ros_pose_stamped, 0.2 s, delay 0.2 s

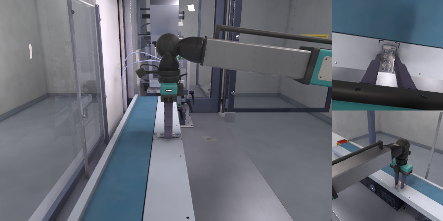R 510 -612 15, 0 0 -100, -71 -71 0, 35. Camera 1032 -101 307, -68 -68 -29, -71 71 0
pose: {position: {x: 0.5102, y: -0.6119, z: 0.0148}, orientation: {x: 0.924, y: -0.382, z: 0.001, w: 0.002}}
gripper: {position: 0.0352}

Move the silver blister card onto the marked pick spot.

pose: {position: {x: 0.5101, y: -0.6119, z: 0.0147}, orientation: {x: 0.923, y: -0.385, z: 0.000, w: 0.001}}
gripper: {position: 0.0602}
